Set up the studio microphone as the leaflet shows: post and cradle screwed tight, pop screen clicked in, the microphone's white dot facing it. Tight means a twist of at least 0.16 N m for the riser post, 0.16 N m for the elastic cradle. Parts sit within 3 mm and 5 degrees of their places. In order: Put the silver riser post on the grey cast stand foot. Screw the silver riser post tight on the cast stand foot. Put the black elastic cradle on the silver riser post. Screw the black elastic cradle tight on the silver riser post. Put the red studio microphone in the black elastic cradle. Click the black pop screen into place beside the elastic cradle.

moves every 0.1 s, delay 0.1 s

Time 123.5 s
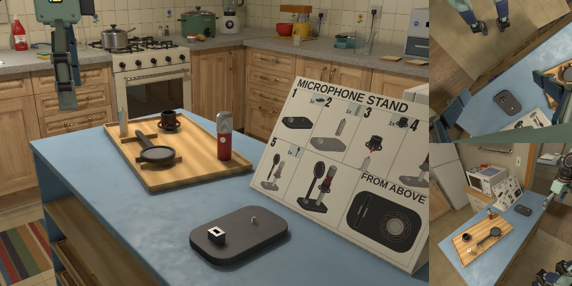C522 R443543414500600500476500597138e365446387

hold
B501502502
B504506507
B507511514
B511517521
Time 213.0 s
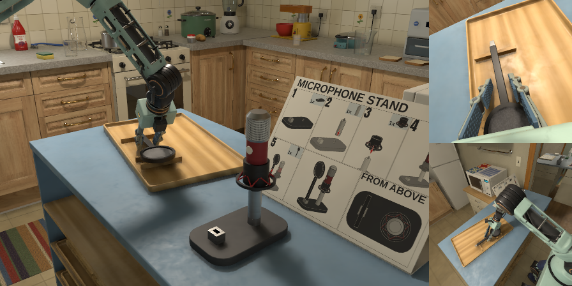C522 R453612537473579555590500545035e415491498

hold
hold
hold
hold
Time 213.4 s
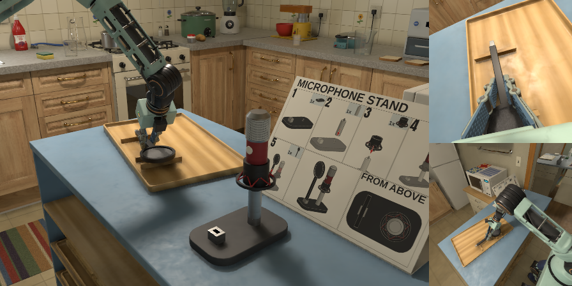C522 R453612537473579555590500545017e415491498

R500493500
R501485500
R501476499
R501472498
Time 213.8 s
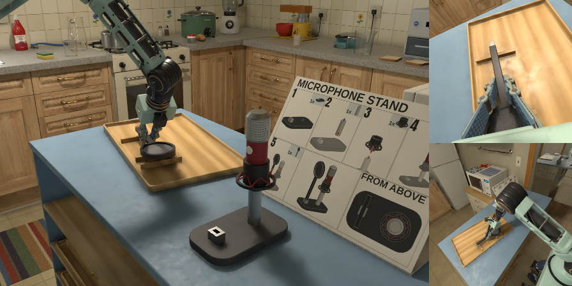C522 R453608537473579555590500544017e413489498

R501475497
R501483497e493491498
R501492498
hold
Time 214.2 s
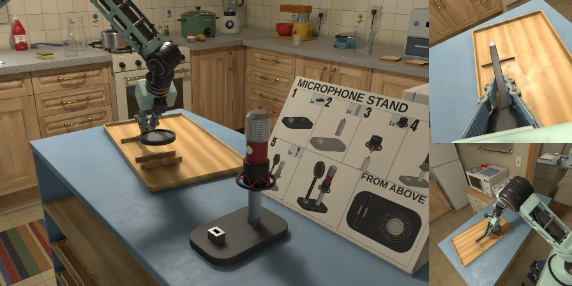C522 R453598536473579555590500544017e410482495

hold
R500500500
hold
R502497494500499498500
R506493484501497495500
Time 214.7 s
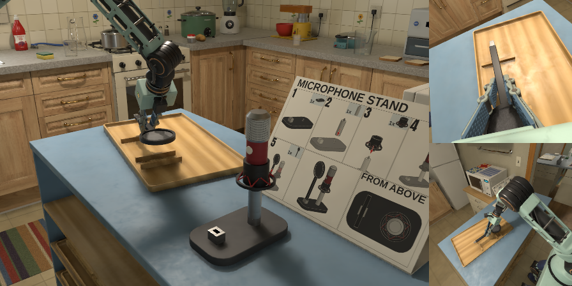C522 R453598536472579555590500545017e410482495

R511489470502494490500
R516486456502490485500
R518485449502486481500e497480479
R519485446501484478500e496481478
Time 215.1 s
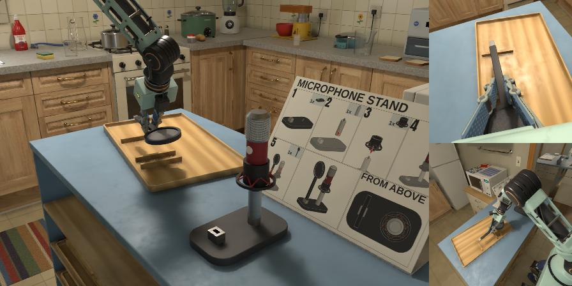C522 R457595526478580555586489550017e409477489

R519487448501484477500e496481476
R518488450500484477500e496483476
R518489452499483476500e496485477
R517489454498482476500e496486478
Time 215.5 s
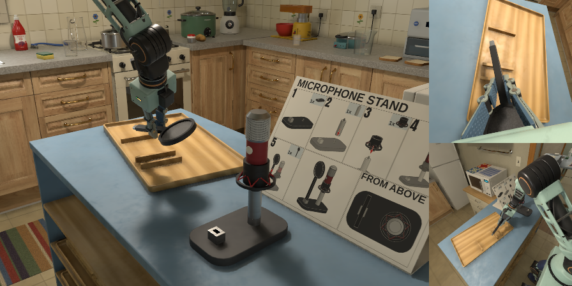C522 R466588501496584554560459569017e408469479

R517490456497483477500
R518490455496484477500
R517491456495484477500
R517491455493483477500
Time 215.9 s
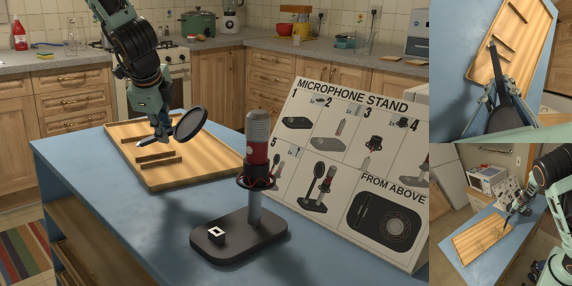C522 R474583481513584552524446581017e407463469

R518491455493483477500
R518491456493484478500e503498482
R520491454491484477500e505500483
R521492453490484477500e508501481
